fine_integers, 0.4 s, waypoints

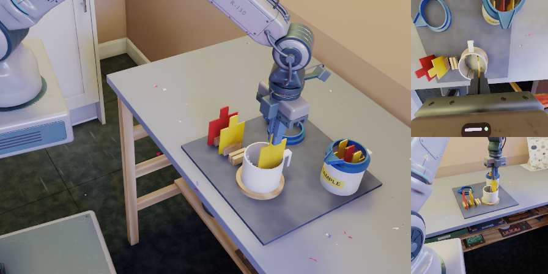R 553 -368 985, 0 0 -100, 13 -99 0, 2. Base. Camera 50 -1026 1687, 34 67 -66, 91 -41 6
55286,-36769,98521,-31341,-2098,61,175,0,0,0

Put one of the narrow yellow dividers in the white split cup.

55309,-36770,93945,-31349,-2092,34,21,0,0,0
